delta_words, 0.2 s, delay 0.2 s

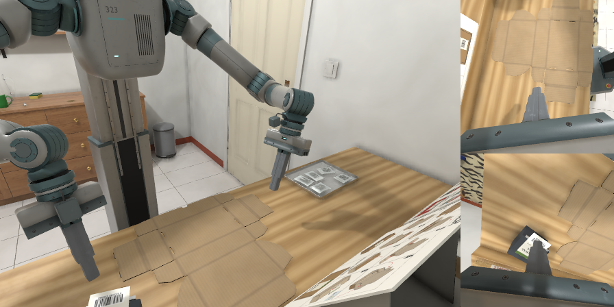R -263 434 337, 25 94 -23, 67 0 74, 0. L 146 432 647, -21 95 -23, -74 0 67, 0. Base. Camera 567, 1 45 89, 100 -2 0

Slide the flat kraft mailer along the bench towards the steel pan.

R away 1 L away 1 tipaway 0 B493559453
